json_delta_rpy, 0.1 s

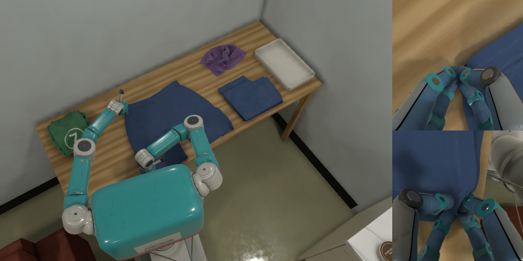R 252 -28 805, -1 6 -100, -84 54 4, 7, tips 0 -14 119, 5 0 122, 0 7 124, -9 0 122. L 695 -3 817, 53 -17 -83, 22 -92 33, 0, tips 0 6 122, 3 0 125, 0 -6 125, -10 0 119. Base. Camera -359 -82 2351, 45 -15 -88, -32 -95 0

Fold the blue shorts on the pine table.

{"right": {"position": {"x": 0.7, "y": -1.9, "z": 9.7}, "rotation": {"roll": 0.5, "pitch": 0.0, "yaw": 0.0}, "grip": 0.00}, "left": {"position": {"x": 0.1, "y": -1.2, "z": 5.3}, "rotation": {"roll": 0.0, "pitch": -0.4, "yaw": 0.0}}}
